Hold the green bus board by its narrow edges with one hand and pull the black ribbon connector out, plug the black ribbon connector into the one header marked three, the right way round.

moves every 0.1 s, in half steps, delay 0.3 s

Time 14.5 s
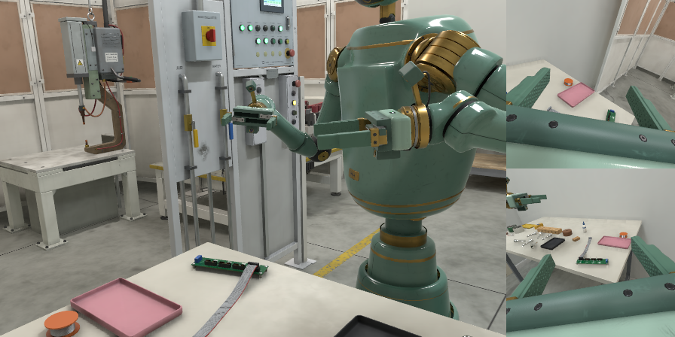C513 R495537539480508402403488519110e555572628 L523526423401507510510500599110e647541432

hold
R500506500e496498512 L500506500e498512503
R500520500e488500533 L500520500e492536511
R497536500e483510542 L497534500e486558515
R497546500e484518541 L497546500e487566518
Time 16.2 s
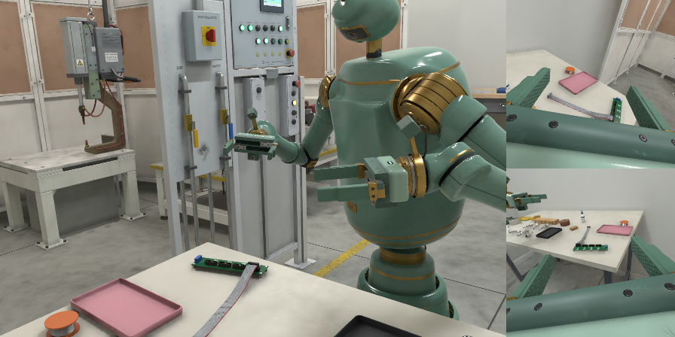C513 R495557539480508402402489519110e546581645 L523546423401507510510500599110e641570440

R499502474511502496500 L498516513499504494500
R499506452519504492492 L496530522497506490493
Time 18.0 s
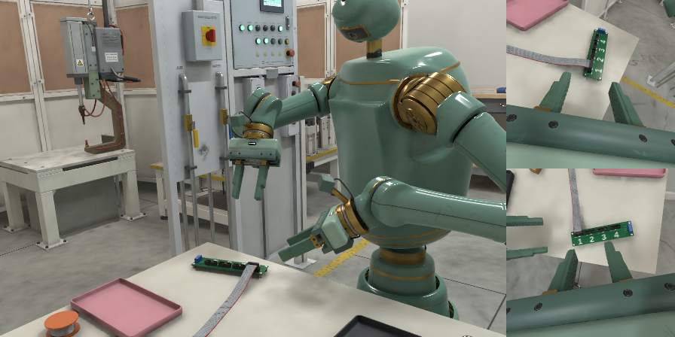C513 R494570474480583448406499534040e494543575 L511588452419552528533501594056e629567425

R502510494 L494504505
hold
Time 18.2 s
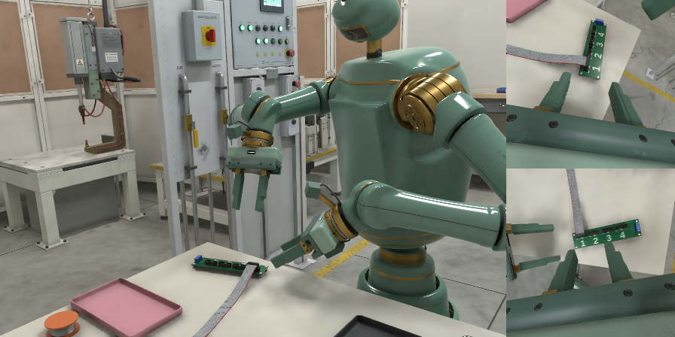C513 R495574468483589457407499536040e496536565 L508592454423557530536500593056e622568422

hold
hold
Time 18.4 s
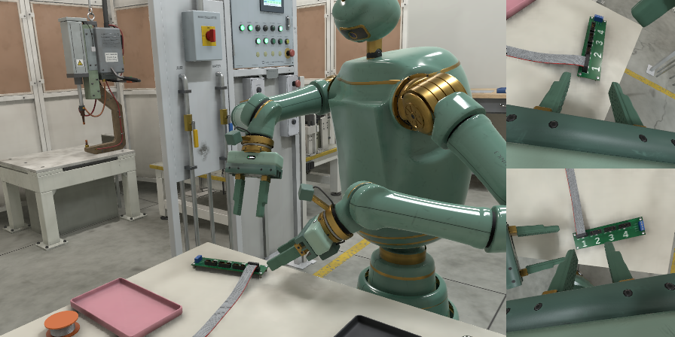C513 R495576467484590461407500537040e498534560 L507593455425558530537500593056e619568421

hold
R502506494 L492514504
R500514487 L481528506500500500495
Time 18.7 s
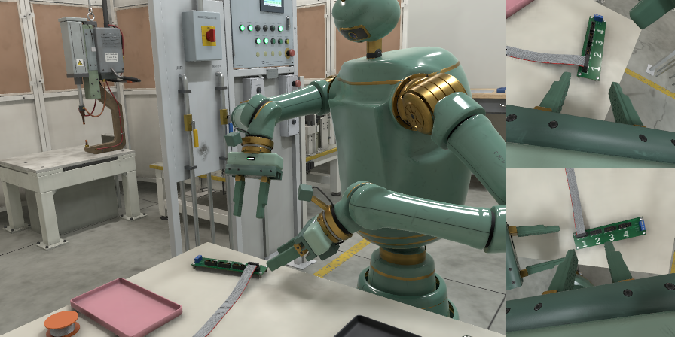C513 R495576467484590460407500537040e498534560 L507593455425558530537500593056e619568421

R499524482 L471530508
R500530477500498500497 L468522513
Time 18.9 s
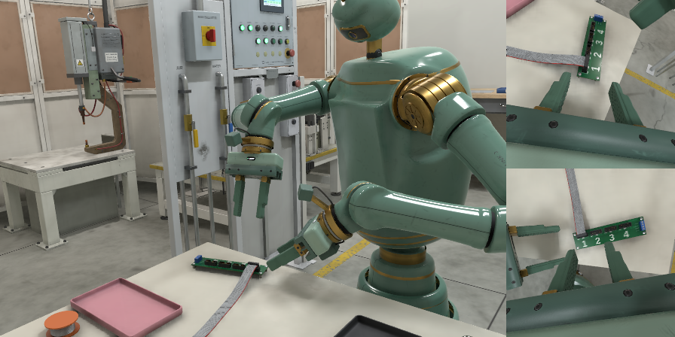C513 R495576467484590460407500537040e498534560 L507593455425558530537500593056e619568421

R499534474500498500497 L472512511
R501536476 L478504509
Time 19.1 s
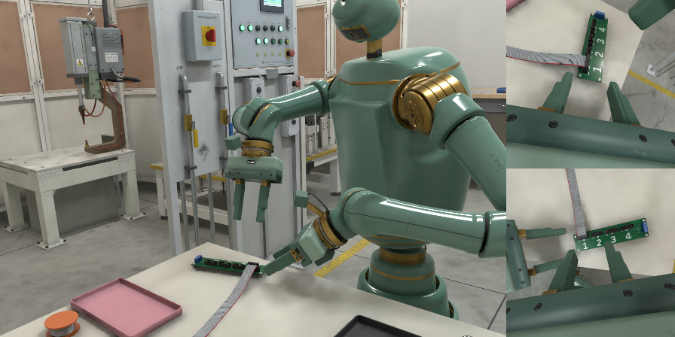C513 R495578465484590460407500537040e499535559 L504597455425558530537500593051e617571422

R502536481
R504536485 L498498503500502500460
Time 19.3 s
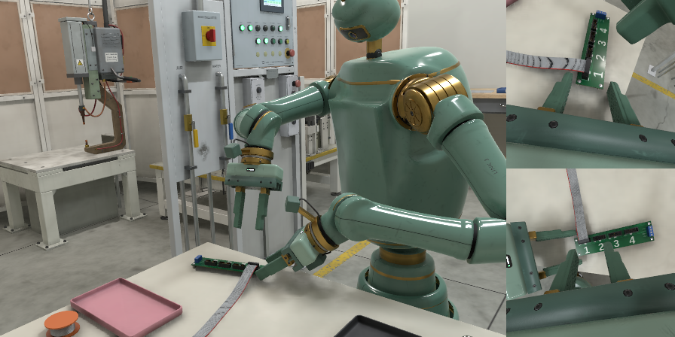C513 R495582462484591460407500536037e500536557 L500599457425558530537500593051e613574423

R504528491 L502498501500502500460
R504518495 L500500500500500500460
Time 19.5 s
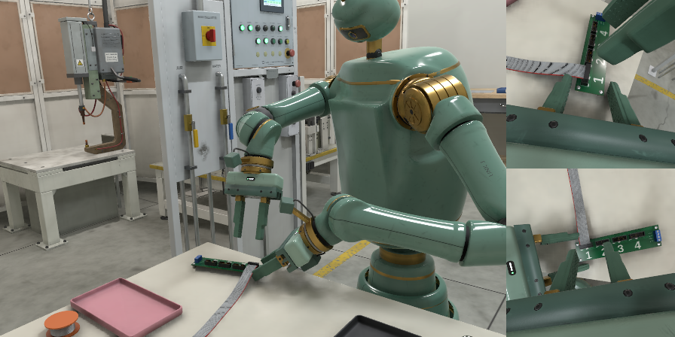C513 R495587459484591461407500536037e503539553 L498600458425558530537500593051e610575424

R501508498 L502508501500500497490
L502514501499500494490
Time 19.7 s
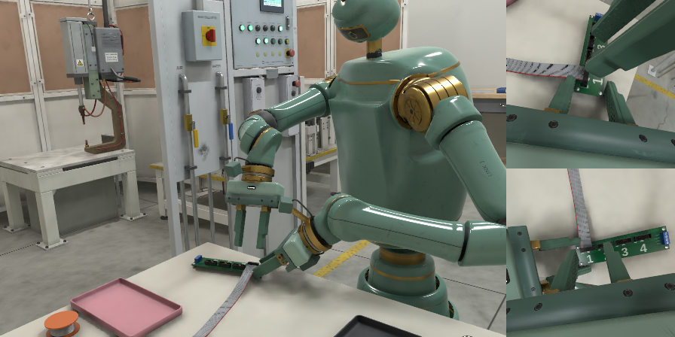C513 R495590458485591461407500536037e504540553 L498599458425558531538500593039e610575424

L502516501499500494490
hold
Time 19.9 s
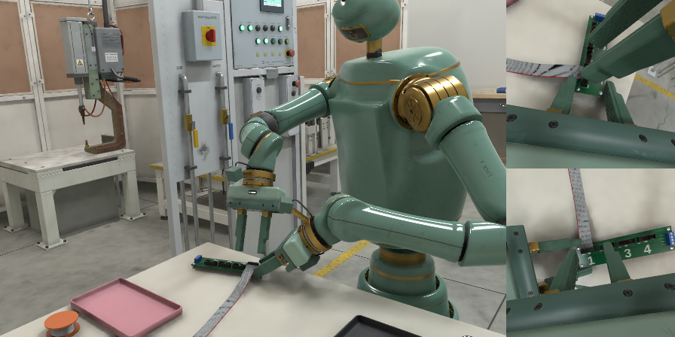C513 R495592458484590460407500536037e505541552 L498600458425558530538500593039e610575424

hold
hold
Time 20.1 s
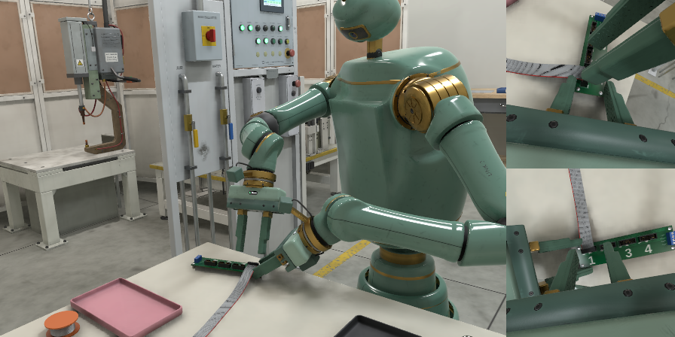C513 R495592458484590460407500536037e505542552 L498600458425559530538501593039e609575424

hold
R504516498500500500497
R506530495500498500496
R505530496
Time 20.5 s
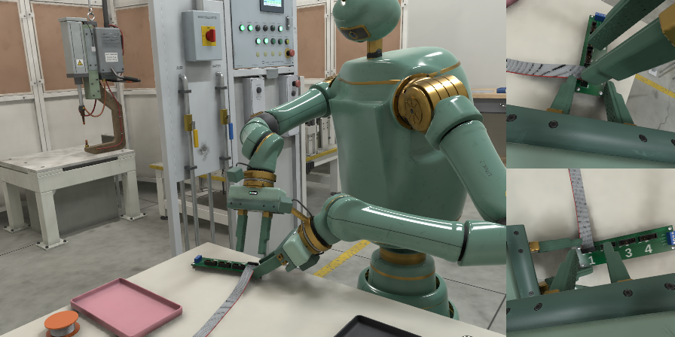C513 R495592458484590460407500536037e505542552 L498600458425559530538501593039e609575424

R501522498
R500514500
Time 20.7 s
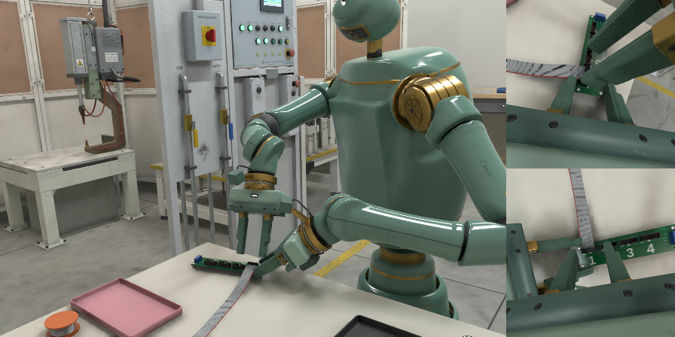C513 R496594458484590460407500536033e505543552 L498600458425559530538501593039e609575424

hold
hold
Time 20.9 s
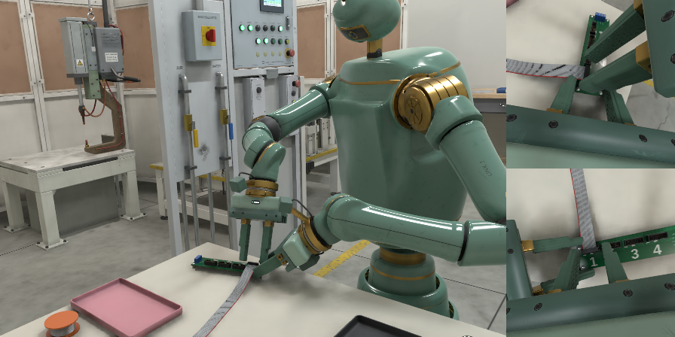C513 R496598457485590460407500536033e506545551 L498600458425559530538501593039e609575424

hold
R498500499500500500467
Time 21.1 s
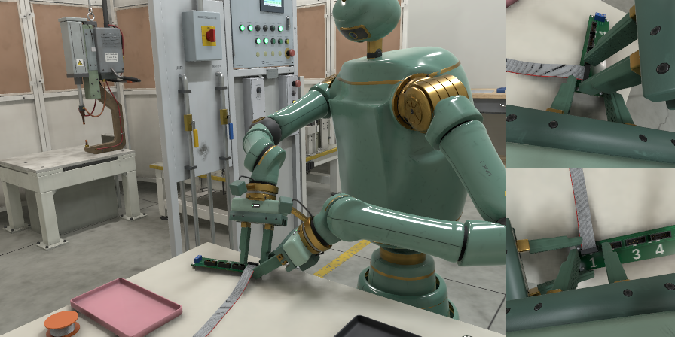C513 R497598457485590460406500535033e507545551 L498600458425559530538501593039e609575424

hold
hold
hold
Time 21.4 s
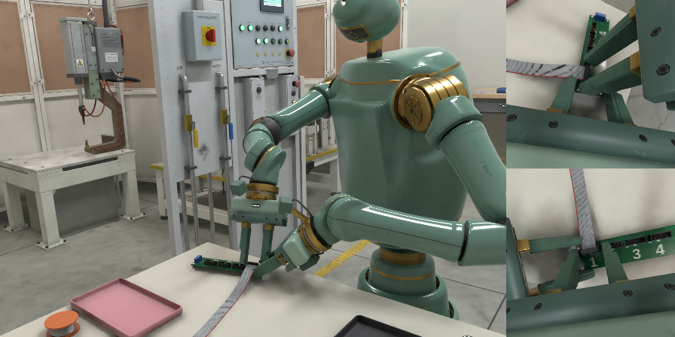C513 R497598457485590460406500535033e507545551 L498600458425559530538501593039e609575424

hold
hold
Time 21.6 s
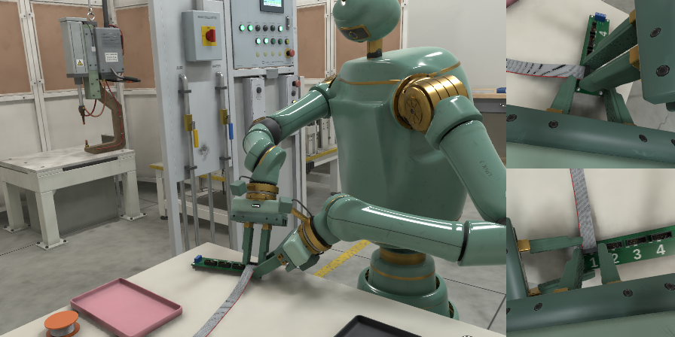C513 R497598457485590460406500535022e507545551 L498600458425559530538501593039e609575424

R498496499
R498492499
R498486499
R498482499
R500478500
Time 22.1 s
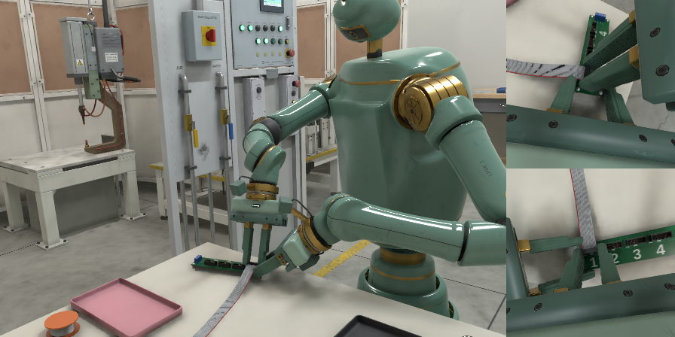C513 R497598457485591460406500535022e507545551 L498600458425559530538501593039e609575424

R500478500
R500492500
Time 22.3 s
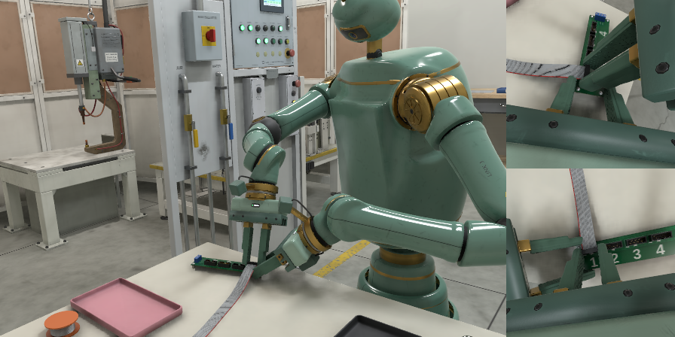C513 R497598457485591461407500536022e507545551 L498600458425558530538501593039e609575423

R500496500
hold
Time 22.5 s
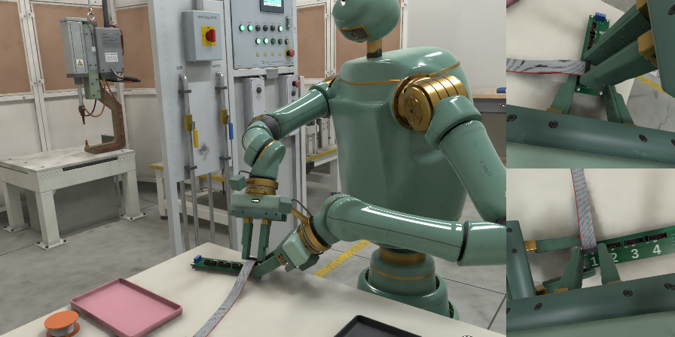C513 R497595457484590460407499535022e506543551 L498600458425559530538501593039e609575424

hold
hold
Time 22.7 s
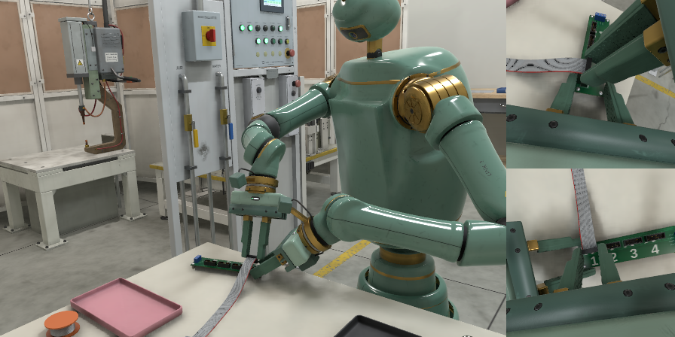C513 R497594457484590460406500535022e506543551 L498600458425559530538501593039e609575424

R488498503 L504510501
R473496510 L504504501501500496500
R458496516
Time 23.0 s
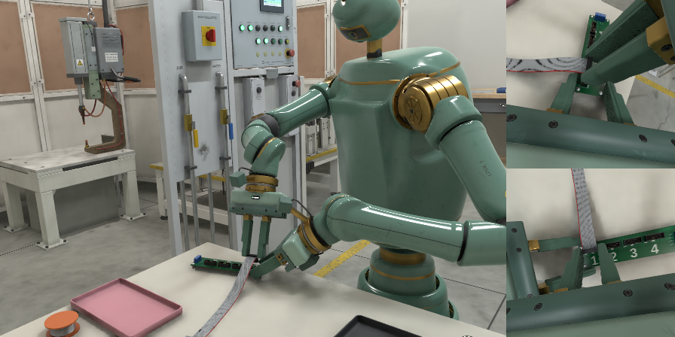C513 R497594457484590460407500535022e506543552 L498600458425559530538501593039e609575423

R453498520
R453504520
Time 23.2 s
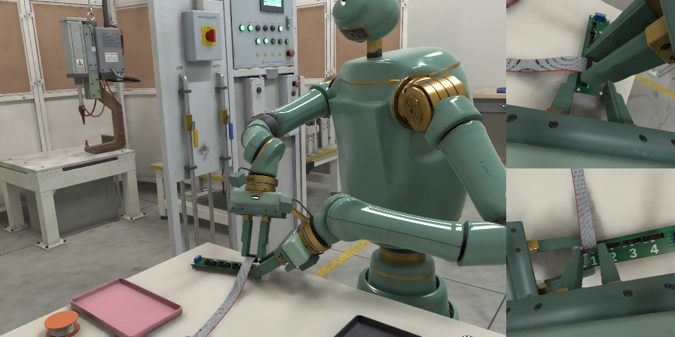C513 R496594458484590460406500535022e505543552 L498600458425559530538501593039e609575423

R457508518
R469510512
